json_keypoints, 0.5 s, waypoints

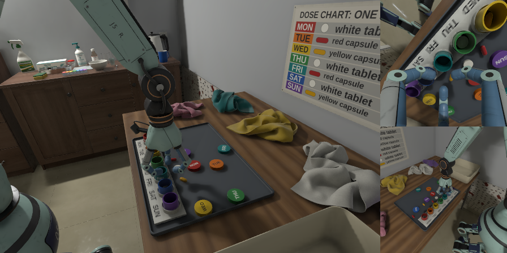R 347 -85 835, 0 0 -100, 100 0 0, 33, tips 0 -25 132, 21 12 132, -21 12 132. Camera 157 -511 1220, 47 74 -48, 83 -56 -6
{"arm": {"points": [346.6, -84.7, 955.3, 320.2, -85.0, 835.4, 372.8, -84.8, 835.3], "thumb": [0.0, -24.9, 132.4], "index": [21.3, 11.8, 132.2], "middle": [-20.6, 11.7, 132.3]}}

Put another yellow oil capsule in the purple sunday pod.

{"arm": {"points": [449.1, 38.8, 948.8, 427.3, 24.1, 828.7, 471.0, 53.9, 828.8], "index": [21.3, 11.4, 132.2], "middle": [-20.7, 12.2, 132.4]}}
